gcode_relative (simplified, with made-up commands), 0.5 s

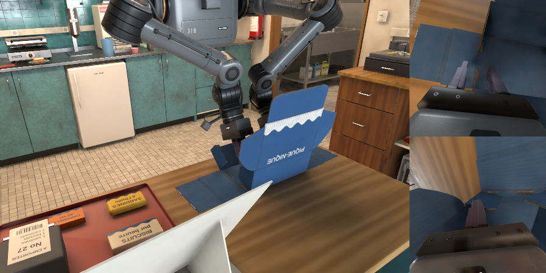R 474 -128 97, 44 1 -90, -90 0 -44, 0. L 390 115 47, 62 0 -79, 0 -100 0, 45. Base. Camera 1086 -636 537, -78 47 -41, 53 85 -2

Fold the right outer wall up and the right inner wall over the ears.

T1 G91 G1 X-5.9 Y-0.3 Z-1.5
T2 G91 G1 X40.6 Y-1.0 Z-13.6 A-0.2 B8.6 C-0.2 S44.7
